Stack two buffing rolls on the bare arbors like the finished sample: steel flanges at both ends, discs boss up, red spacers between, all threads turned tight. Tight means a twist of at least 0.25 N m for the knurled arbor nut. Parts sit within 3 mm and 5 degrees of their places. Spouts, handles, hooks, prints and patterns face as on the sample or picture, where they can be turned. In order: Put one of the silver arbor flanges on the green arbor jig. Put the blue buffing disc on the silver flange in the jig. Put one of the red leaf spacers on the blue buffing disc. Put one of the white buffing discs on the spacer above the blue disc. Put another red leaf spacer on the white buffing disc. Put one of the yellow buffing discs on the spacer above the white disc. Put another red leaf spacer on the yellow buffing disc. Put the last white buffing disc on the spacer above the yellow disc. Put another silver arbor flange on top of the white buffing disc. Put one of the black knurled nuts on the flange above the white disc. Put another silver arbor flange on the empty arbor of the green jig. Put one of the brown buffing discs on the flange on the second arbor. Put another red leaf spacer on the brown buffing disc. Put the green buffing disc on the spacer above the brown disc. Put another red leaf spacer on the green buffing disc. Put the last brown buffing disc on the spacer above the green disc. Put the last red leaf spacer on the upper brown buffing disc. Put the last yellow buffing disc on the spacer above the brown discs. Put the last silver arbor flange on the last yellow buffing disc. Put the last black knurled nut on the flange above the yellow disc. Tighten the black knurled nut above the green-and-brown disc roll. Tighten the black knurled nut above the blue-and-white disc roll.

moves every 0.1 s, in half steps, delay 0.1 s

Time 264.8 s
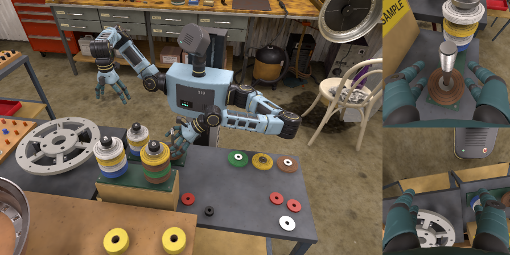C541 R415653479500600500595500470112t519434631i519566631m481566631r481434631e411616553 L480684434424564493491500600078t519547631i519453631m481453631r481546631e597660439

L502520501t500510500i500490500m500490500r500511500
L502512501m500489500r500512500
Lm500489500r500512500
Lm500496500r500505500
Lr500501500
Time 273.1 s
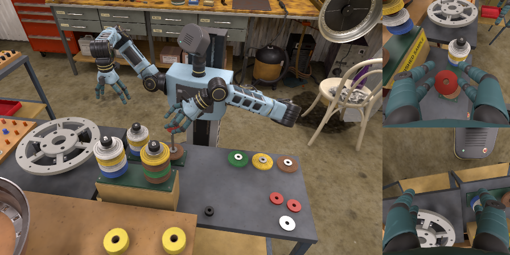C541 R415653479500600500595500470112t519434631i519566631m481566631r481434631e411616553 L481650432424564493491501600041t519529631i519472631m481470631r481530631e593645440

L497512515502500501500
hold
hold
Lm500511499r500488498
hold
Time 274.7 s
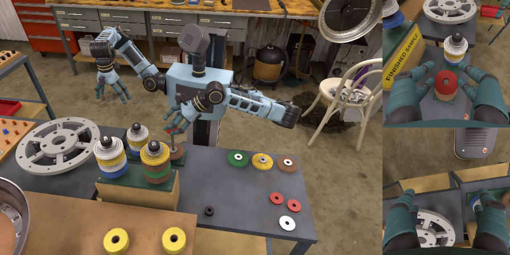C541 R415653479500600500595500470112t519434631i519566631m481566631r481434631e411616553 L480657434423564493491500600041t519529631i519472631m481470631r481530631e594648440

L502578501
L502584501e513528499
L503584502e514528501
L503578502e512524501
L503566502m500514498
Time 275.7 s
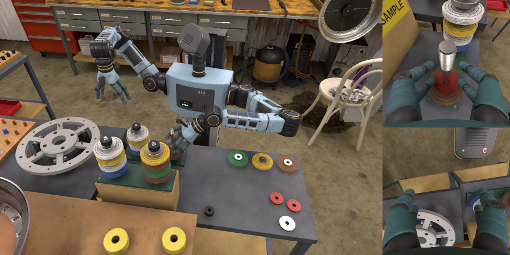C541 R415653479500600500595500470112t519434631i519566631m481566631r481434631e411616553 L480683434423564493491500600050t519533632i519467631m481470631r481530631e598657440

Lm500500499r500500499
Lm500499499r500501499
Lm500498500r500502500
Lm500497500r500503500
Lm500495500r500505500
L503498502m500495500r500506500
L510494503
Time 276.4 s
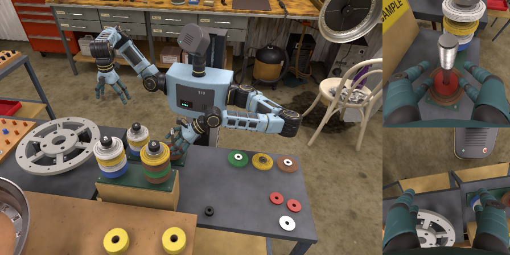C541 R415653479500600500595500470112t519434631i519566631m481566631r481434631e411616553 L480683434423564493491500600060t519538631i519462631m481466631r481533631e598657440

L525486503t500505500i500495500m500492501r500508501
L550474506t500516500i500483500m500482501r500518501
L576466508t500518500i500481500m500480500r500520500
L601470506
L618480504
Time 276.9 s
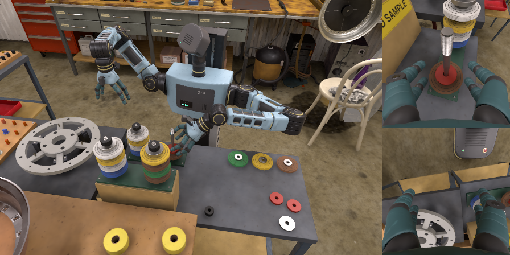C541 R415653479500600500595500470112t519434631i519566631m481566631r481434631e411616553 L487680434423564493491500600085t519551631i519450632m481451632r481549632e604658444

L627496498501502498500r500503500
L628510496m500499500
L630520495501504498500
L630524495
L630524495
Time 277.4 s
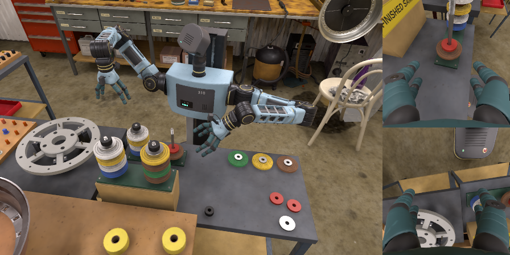C541 R415653479500600500595500470112t519434631i519566631m481566631r481434631e411616553 L516680434423564494492500600098t519557631i519443631m481443631r481557631e627664469

L630522495501502498500
Re498500499 L624522496501504498500e530518605
L614522496e519520590
L597524496
L576526498
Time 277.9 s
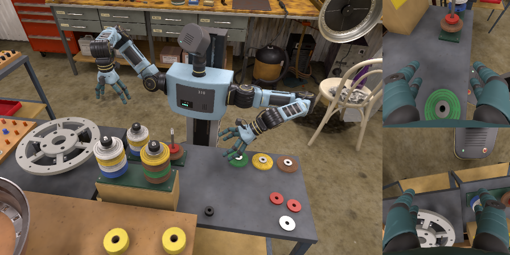C541 R415653479500600500595500470112t519434631i519566631m481566631r481434631e411616553 L542684432423564495494500600098t519557631i519443631m481443631r481557631e634668492

L550524499
L530520499
hold
L504506501
hold
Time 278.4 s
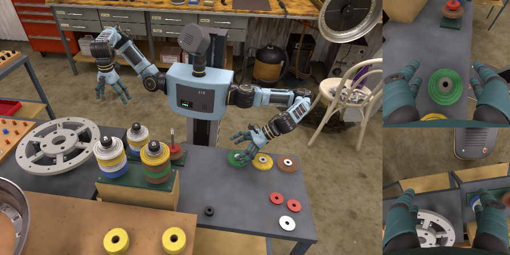C541 R415653479500600500595500470112t519434631i519566631m481566631r481434631e411616553 L551689432423564496494500600098t519557631i519443631m481443631r481557631e634669497

hold
hold
L502508501
L502520501
L502534501
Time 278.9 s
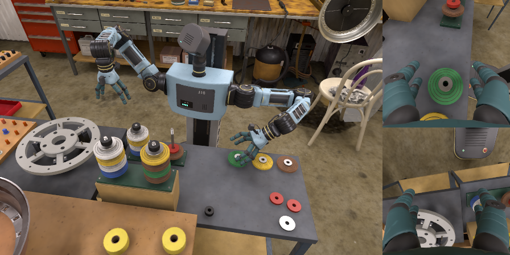C541 R415653479500600500595500470112t519434631i519566631m481566631r481434631e411616553 L551690432423564496494500600098t519557631i519443631m481443631r481557631e634668497

L502540501
L502534501
L502526501t500495500i500505500m500505500r500494500
L500514500i500510500r500490500
L499508502t500495500m500505500r500495500
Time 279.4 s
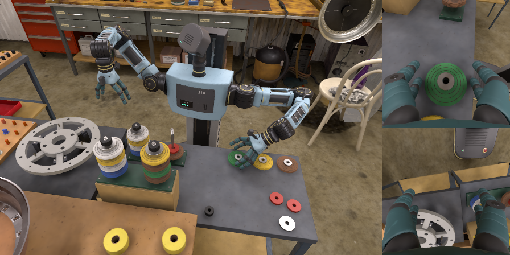C541 R415653479500600500595500470112t519434631i519566631m481566631r481434631e411616553 L551697432423564496494500600094t519555631i519445631m481444631r481555631e634668498

Lt500495500i500504500m500505500r500496500
Lt500495500i500503500m500506500r500497500
L502500501i500505500m500506501r500494500
Lt500485500i500523499m500523500r500477499
Lt500476498i500538494m500538496r500462495
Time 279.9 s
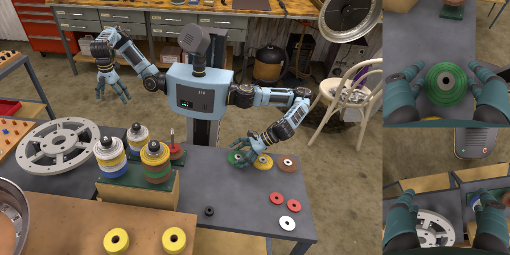C541 R415653479500600500595500470112t519434631i519566631m481566631r481434631e411616553 L551697432423564496494500600078t519548631i519454631m481450631r481549631e634668498

Lt500502500i500496500m500502500r500499500
L499494502t500510500m500502500
L499484502
L493464503i500488499m500504500
L486438502
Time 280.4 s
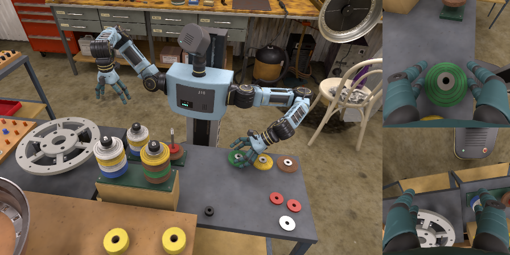C541 R415653479500600500595500470112t519434631i519566631m481566631r481434631e411616553 L551696432424564496494500600074t519546631i519456632m481450631r481549631e634668498

L469416502
L449404503i500499500m500504500r500497500
L429402503m500505500r500496500
L416406504
L406408504499498502500r500495500
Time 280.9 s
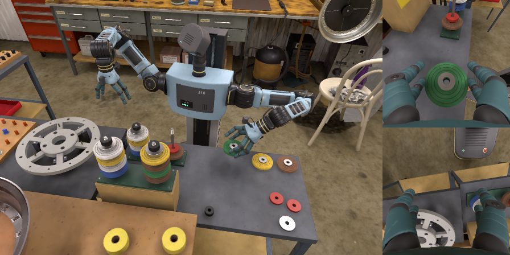C541 R415653479500600500595500470112t519434631i519566631m481566631r481434631e411616553 L540676432424565496494500600078t519547631i519453631m481452631r481550631e633666485

L403410504r500495501
L400412505m500505500r500494501
L399416506e441458394
L395422506r500493501
L392430506499498502500m500506501
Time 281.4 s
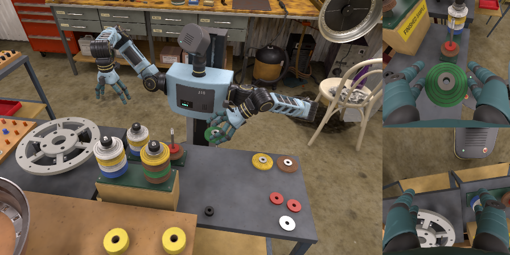C541 R415653479500600500595500470112t519434631i519566631m481566631r481434631e411616553 L519658432424565495493500600078t519547631i519453631m481452631r481549631e622659462

L385442506
L380454505r500493500
L378468506m500507501r500493500
L383480505499498502500r500492500e410454447
L395494506m500508501
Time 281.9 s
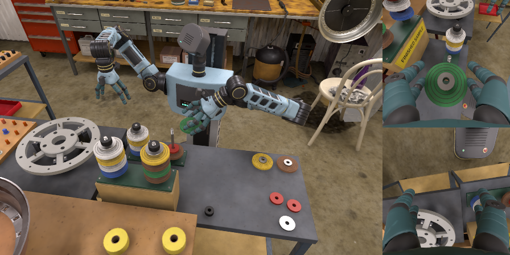C541 R415653479500600500595500470112t519434631i519566631m481566631r481434631e411616553 L496649433424565495492499600078t519547631i519453631m481451631r481548631e607650447

L413504504498496503500
L436512503
L462516502m500509501r500492501
L483514500
L494510501m500509500
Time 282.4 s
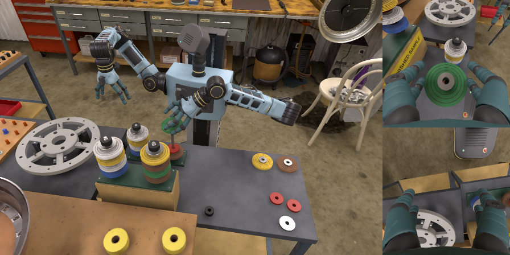C541 R415653479500600500595500470112t519434631i519566631m481566631r481434631e411616553 L480650434424564493491500600078t519547631i519453631m481451631r481548631e593644441

Lm500509500
Lm500510500r500491500
L502500501
Lr500490500
hold
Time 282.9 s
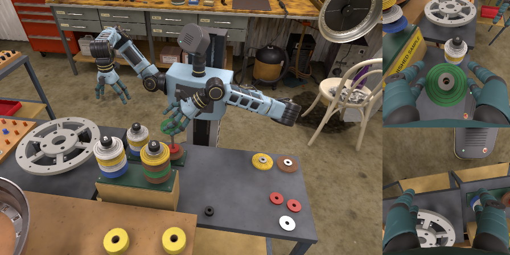C541 R415653479500600500595500470112t519434631i519566631m481566631r481434631e411616553 L480652434424564493491500600078t519547631i519453631m481452631r481548631e593645441

hold
L502504504
L502510504m500510500r500490501
L502516504
L503520502
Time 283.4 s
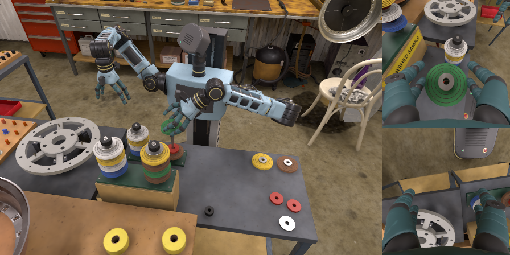C541 R415653479500600500595500470112t519434631i519566631m481566631r481434631e411616553 L480653434424564493491500600078t519547631i519453631m481453631r481548631e593645441

L503532502
L502544501r500489500
L502564501
L502578501e517526500
L502586501r500489500
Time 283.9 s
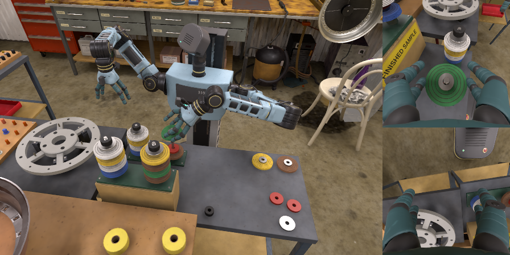C541 R415653479500600500595500470112t519434631i519566631m481566631r481434631e411616553 L480662434424564493491500600078t519547631i519453631m481453631r481548631e595648440

L502584501
L503572502
L503558502
L502540501
L500528503t500506500i500495500m500504501r500495501
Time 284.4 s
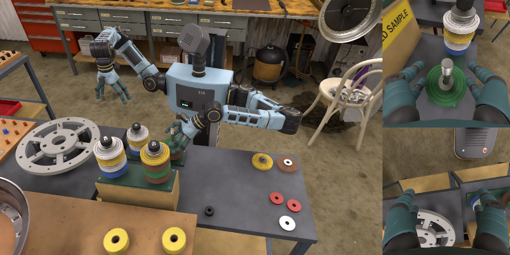C541 R415653479500600500595500470112t519434631i519566631m481566631r481434631e411616553 L480679434423564493491500600078t519547631i519453631m481453631r481547631e598655440

L502516501t500510500i500490500m500498502r500501502
Li500491500m500497502r500503502
L502502501m500497502r500504502
Lm500496501r500504501
Lm500495499r500505499
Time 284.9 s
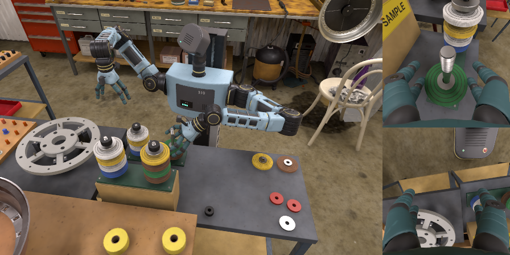C541 R415653479500600500595500470112t519434631i519566631m481566631r481434631e411616553 L480681434424564493491500600097t519556631i519444631m481448633r481551633e598656440

Lm500495498r500505498
hold
L503498502
L512494504
L525486503t500494500i500505500m500505500r500495500
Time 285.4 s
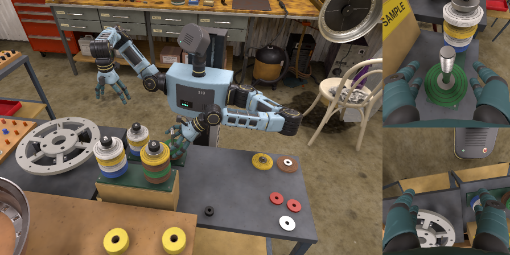C541 R415653479500600500595500470112t519434631i519566631m481566631r481434631e411616553 L480681434424564493491500600097t519557631i519443631m481443631r481557631e598656440

L552474503t500488500i500511500m500512500r500488500
L579464500t500488500i500511500m500512500
L603468488500496500500t500488500i500511500m500511500r500489500
L614478471500494500500t500495500i500510500m500510500r500490500
L620494453501490498500t500495500i500504500m500505500r500495500
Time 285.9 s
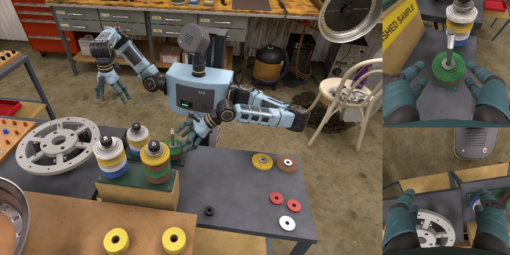C541 R415653479500600500595500470112t519434631i519566631m481566631r481434631e411616553 L497675432423564491489500599069t519542631i519456631m481457631r481543631e612658450

L619504440501488498500t500497500i500504500m500505500r500495500
L617510434501486498500t500496500i500505500m500505500r500495500
L615514433501486498500t500486498i500521497m500520497r500480497
L615514433500484500500t500495499i500507499m500507499r500493499
L616514431500484500500t500502500i500498500m500497500r500503500
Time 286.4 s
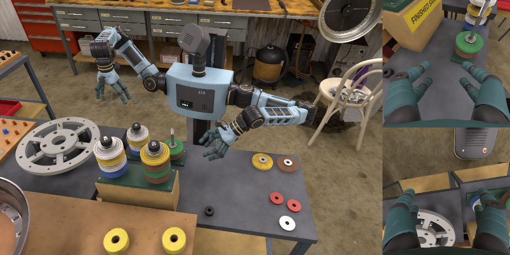C541 R415653479500600500595500470112t519434631i519566631m481566631r481434631e411616553 L519676420425564485480500598049t519533630i519468631m481468631r481532631e623663462

L616514431498484499500
L615514433500486497500
L615514433500486497500
L615514433501486498500r500501500
L615514433500484500500
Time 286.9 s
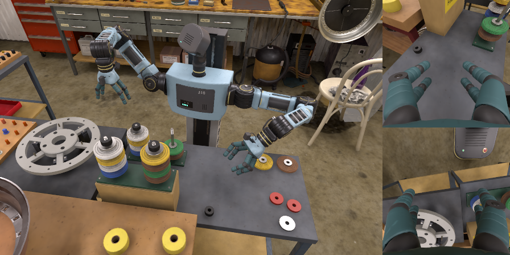C541 R415653479500600500595500470112t519434631i519566631m481566631r481434631e411616553 L546680403427564476469500595060t519538631i519462631m481462631r481538631e630665475

L615514433500484500500
L615514433500484497500
L615514433500484497500
L612514433500484497500
L612514433500484500500
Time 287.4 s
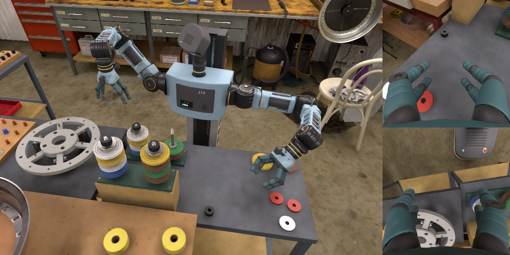C541 R415653479500600500595500470112t519434631i519566631m481566631r481434631e411616553 L570683388430564469459500591060t519538631i519462631m481462631r481538631e630665477

L608514435498486499500
L602516440498486499500
L586518449500488497500
L569520459500490497500
L544520473
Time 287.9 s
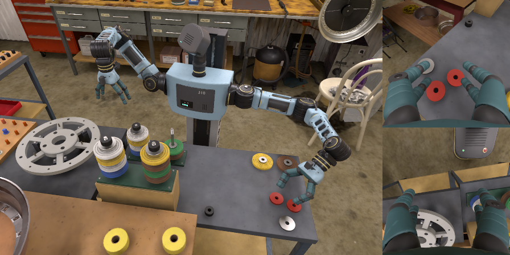C541 R415653479500600500595500470112t519434631i519566631m481566631r481434631e411616553 L591686376433564463451500587060t519538631i519462631m481462631r481538631e628666471

L526518484
L511510495500498500500
L503504500500498500500
hold
hold
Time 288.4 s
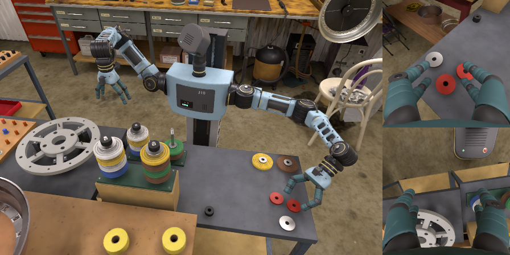C541 R415653479500600500595500470112t519434631i519566631m481566631r481434631e411616553 L595689374434564462450500586060t519538631i519462631m481462631r481538631e628666470

hold
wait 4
L499508502
L499518502
L499532502
L499540502
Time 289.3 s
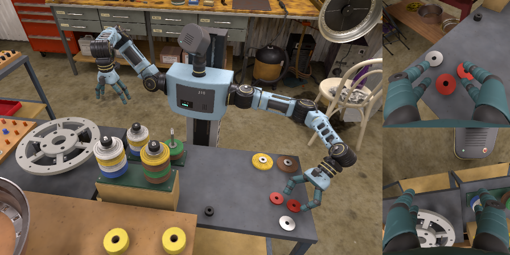C541 R415653479500600500595500470112t519434631i519566631m481566631r481434631e411616553 L594691374434564462450500586060t519538631i519462631m481462631r481538631e628666470

L499536502
L499526502t500495500i500505500m500505500r500495500
L499514502
Lt500495500i500505500m500505500r500495500
L500502503t500495500i500505500m500505500r500495500
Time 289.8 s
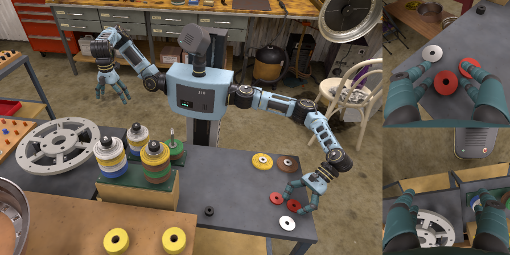C541 R415653479500600500595500470112t519434631i519566631m481566631r481434631e411616553 L594697374434564462450500586052t519534631i519466631m481465631r481535631e628667471

Lt500495500i500505500m500505500r500495500
Lm500505500r500495500
Li500505499m500505499r500495499
Lt500490498i500517496m500517496r500483496
L499498502t500483495i500526492m500528492r500473492
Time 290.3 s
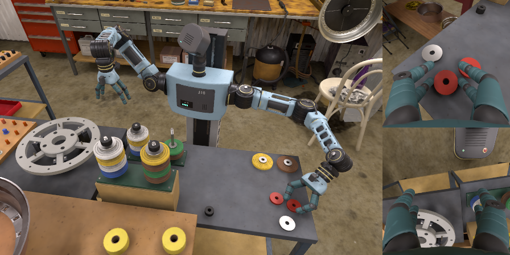C541 R415653479500600500595500470112t519434631i519566631m481566631r481434631e411616553 L594697374434564461450500586041t519529631i519472631m481468631r481531631e628667471

L499488502t500501500i500498500m500503500r500499500
L499470502r500500501
L499442502t500511503i500484504
L494416505m500504500r500498500
L476402512500502500500r500497500
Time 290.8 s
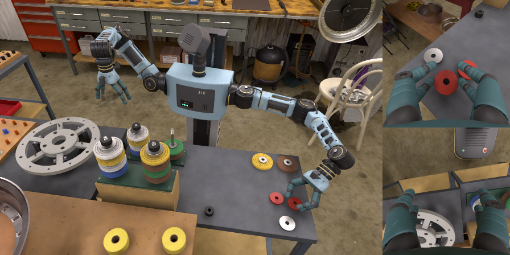C541 R415653479500600500595500470112t519434631i519566631m481566631r481434631e411616553 L595692374434564462450500586038t519528631i519474630m481469631r481531632e628666471

L454398526500504500500m500505500r500496499
L425414539500508500500
L403434553500512500500m500505500r500495499
L386450559499514502500
L380458564499514502500m500506499r500494499
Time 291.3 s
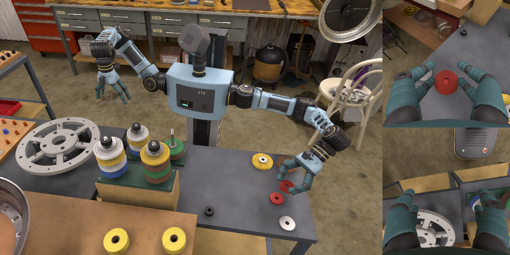C541 R415653479500600500595500470112t519434631i519566631m481566631r481434631e411616553 L581674380432565465454500589041t519528631i519472631m481470632r481531631e628665471

L377462564499514502500
L379464566500514500500
L379464566502514501500m500507499r500493499
L377462564502514501500
L377462564500516503500
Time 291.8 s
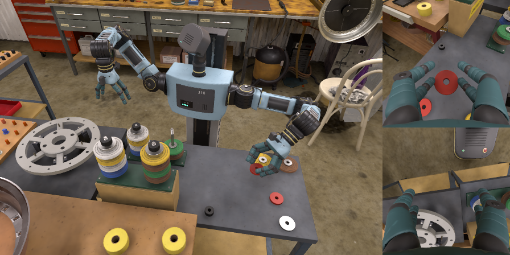C541 R415653479500600500595500470112t519434631i519566631m481566631r481434631e411616553 L553665395429565472463500593041t519528631i519472631m481470632r481531631e627664469

L377462564499516502500m500507498r500492499e475486460
L377462564500516503500m500508498
L379462566500514500500
L379464566502514501500r500491499
L379464566499514502500m500508498
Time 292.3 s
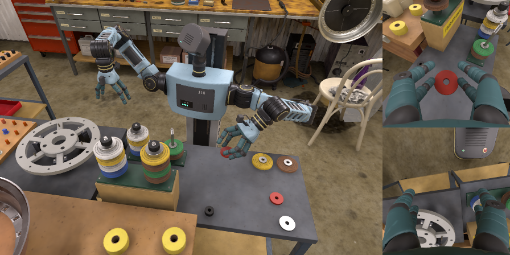C541 R415653479500600500595500470112t519434631i519566631m481566631r481434631e411616553 L527657409427565479473500596041t519528631i519472631m481470631r481530631e620660459

L380464564500514503500
L380464564499514502500m500509498r500491498e433464439
L380466564499514502500r500490498
L380470564499514502500
L381478562500514503500m500510498
